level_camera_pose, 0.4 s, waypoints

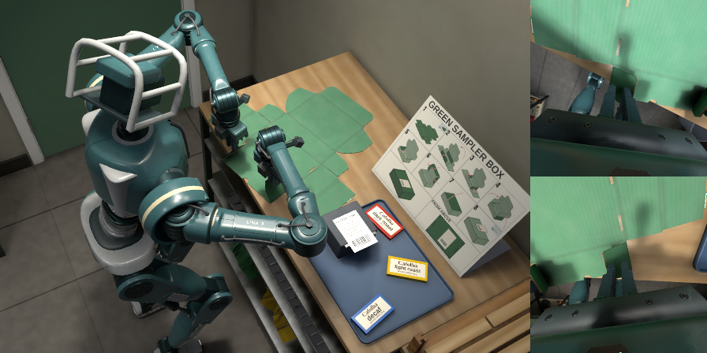R 68 1423 1018, 8 99 7, 68 0 -73, 11. L -58 1427 1153, 7 100 6, 68 0 -73, 13. Base. Camera 1490, 2 81 59, 100 -3 0
R517856504508599507568500427011 L486857538507600506568500427013 B500500500

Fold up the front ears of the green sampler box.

R519853498518597518568500427030 L479854541517597516568500427030
